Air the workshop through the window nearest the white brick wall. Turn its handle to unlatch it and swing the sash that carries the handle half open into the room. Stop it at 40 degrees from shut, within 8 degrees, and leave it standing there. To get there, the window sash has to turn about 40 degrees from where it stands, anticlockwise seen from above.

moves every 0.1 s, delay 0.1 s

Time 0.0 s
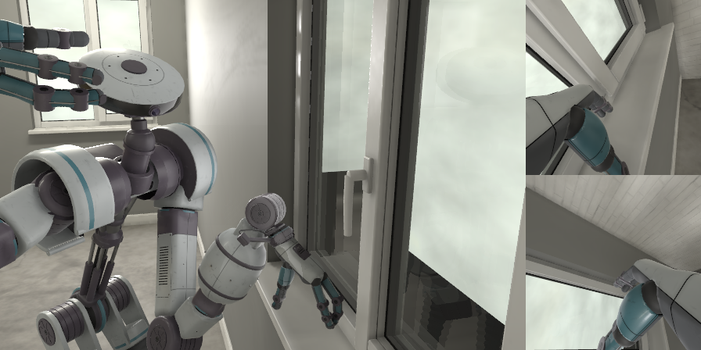C516 R441505404591506541537536414119t521486652i530630654m506630655e337597388 L523651499500600500416500554119t521514652i530370654m506370654e440688530

hold
R504500502t500503501i500497501m500496500
R510500504499499500500t500507501i500493501m500493500
R519501508497498500500t500510501i500490501m500490500
R527503512496497500500t500511500i500490500m500489500
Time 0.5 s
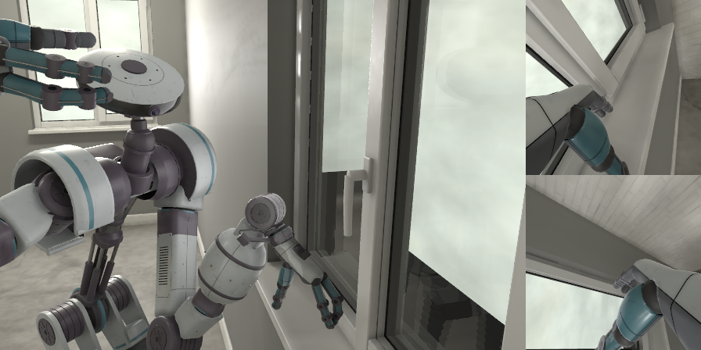C516 R445505406590507543538534414109t521494653i530622655m506623654e335594389 L523651499500600500416500554119t521514652i530370654m506370654e440688530

R536508516496496500500t500510500i500490500m500489500
R542513519495495500500t500510500i500490500m500489500
R545518520495494500500t500510500i500490500m500489500
R546522520494494500500t500511500i500490500m500489500
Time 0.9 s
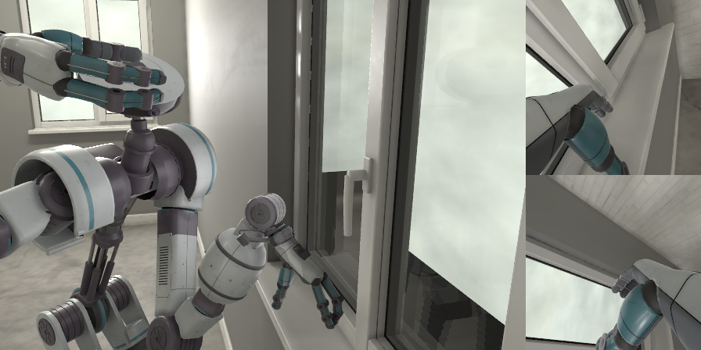C516 R459509412587510547543529415086t522505653i530610655m506611654e331587390 L523651499500600500416500554119t521514652i530370654m506370654e440688530

R545526520494494500500t500512500i500489500m500489500
R542530521494494499500t500511500i500489500m500489500
R540533520494494499500t500510500i500489500m500489500
R539535519494494500500t500509500i500489500m500489500
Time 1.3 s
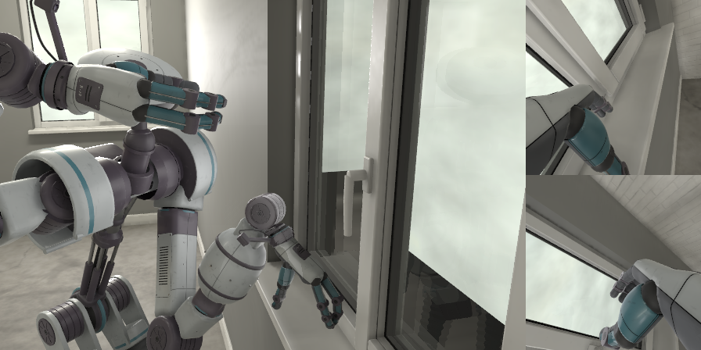C516 R477520421583515554551522417058t522518653i530597655m506597655e324570395 L523651499500600500416500554119t521514652i530370654m506370654e440688530

R538536519494495500500t500509500i500494500m500495500
R537539520494495500500t500498500i500498500m500499500
R536540520494494500500t500505499i500493499m500497499
R535540519494494500500t499500500i500498500m500498500
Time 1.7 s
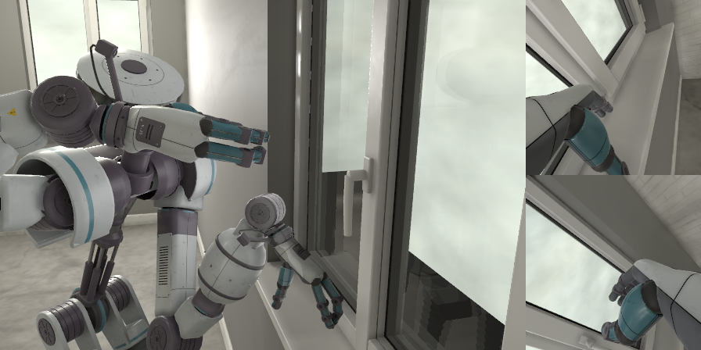C516 R493536429578520559557515419045t521524653i530589655m506590655e324548400 L523651499501600500416500554119t521514652i530370654m506370654e440688530

R532538518495494500500t500501500i500499500m500499500
R527535517496495500500t501508499i500496499m500497500
R524531516496496500500t500501500i500501500m500499500
R523529515496496500500t500501500i500502500
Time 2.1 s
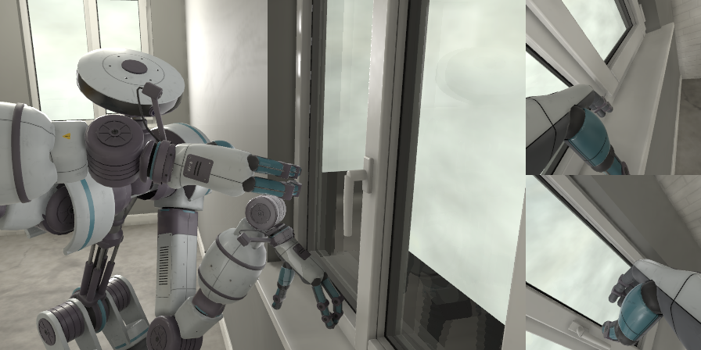C516 R505551436573525563563509423035t522530653i530584654m506586654e335537398 L523651499500600500416500554119t521514652i530370654m506370654e440688530

R523528516496496500500m500501500e533496489
R523528517496496500500e534497489
R524527520495495500500
R524527520495495500500
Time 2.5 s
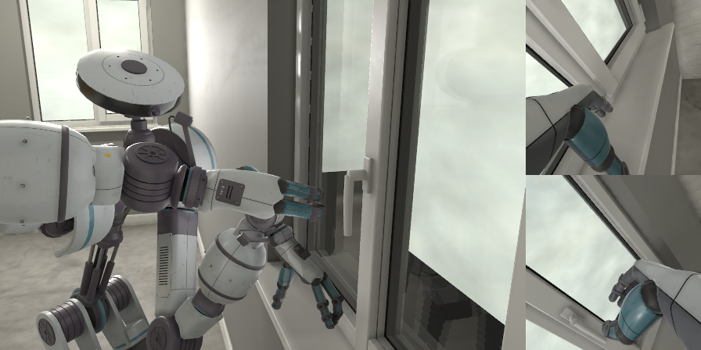C516 R516564444569530566569504427038t521529653i530587655m506587654e353536391 L523651499501600500416501554119t521514652i530370654m506370654e440687530

R522525518496496500500e536514486
R520519516497497500500e532519486
R515513514498497500500e526519489
R511507512498498500500e519515492
